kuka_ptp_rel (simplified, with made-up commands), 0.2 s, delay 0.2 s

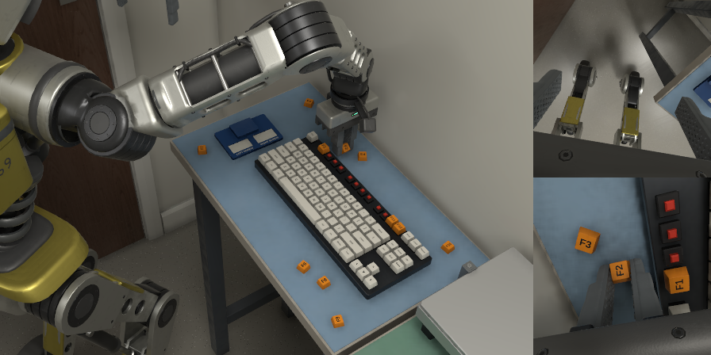R joints -48 135 5 91 -49 44 124, 434 -423 14, 0 0 -100, -88 47 0, 17. L joints 102 13 -82 92 102 -101 80, 404 -3 206, 0 0 -100, 0 -100 0, 110. Torso joints 389. Base. Camera -493 -780 1025, 58 33 -75, 50 -87 0

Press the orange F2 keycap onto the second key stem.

R: PTP_REL {A1 -0.08, A2 0.01, A3 0.00, A4 0.00, A5 -0.01, A6 -0.07, A7 0.02}
R: GRIP(24.0)
